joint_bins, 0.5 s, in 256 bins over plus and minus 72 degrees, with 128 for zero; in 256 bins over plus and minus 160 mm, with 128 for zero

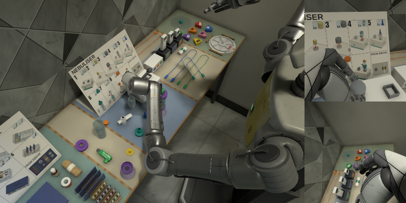R joints 57 128 -33 137 -95 82 -15, 413 -453 1305, 78 5 -63, -21 -92 -33, 104, tips 9 -10 133, 25 112 135, 7 113 135, -11 113 131. L joints 52 12 -54 85 33 -54 71, 679 -181 972, -13 -56 -82, -97 23 0, 16, tips 15 -27 134, 17 -69 135, 7 -49 68, -11 -47 60. Torso joints 802. Base. Camera 331 572 1915, 19 -56 -81, -94 -35 2

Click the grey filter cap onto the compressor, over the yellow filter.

128 128 128 128 128 128 128 255 128 128 128 128 128 128 128 128 128 128 128 128 128 126 127 123 129 132 125 2 128 128 128 128 128 128 128 128 128 128 128 128 128 128 128 128
